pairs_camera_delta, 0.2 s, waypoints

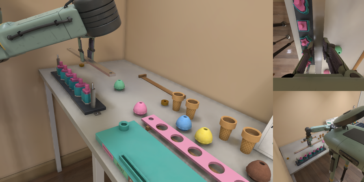R -226 -152 857, -6 91 40, 81 -19 56, 25. Base. Camera 370, 6 -91 -41

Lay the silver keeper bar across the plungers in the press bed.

position x=-21 y=-2 z=-3 rotation rx=+0.0 ry=-0.5 rz=-0.2 grip=-25 | base forward=+0 left=+0 turn_left=+0.0
